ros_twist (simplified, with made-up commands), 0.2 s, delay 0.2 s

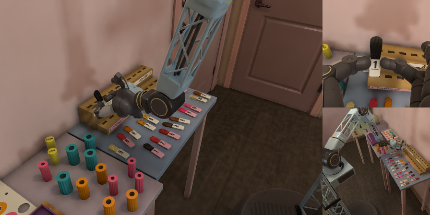R 894 44 950, 85 -33 -40, -31 -94 10, 15, tips 0 -22 158, 30 95 177, 0 17 160, -30 94 177. Camera 582 703 1464, 13 -79 -60, -98 -19 5

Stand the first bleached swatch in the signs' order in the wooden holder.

twist: {linear: {x: 0.109, y: -0.046, z: -0.011}, angular: {x: -0.19, y: -0.68, z: -0.01}}
gripper: {position: 0.000}
thumb: {thumb_x: 0.000, thumb_y: 0.000, thumb_z: 0.000}
index: {index_x: 0.000, index_y: 0.000, index_z: 0.000}
middle: {middle_x: 0.000, middle_y: 0.000, middle_z: 0.000}
ring: {ring_x: 0.000, ring_y: 0.000, ring_z: 0.000}
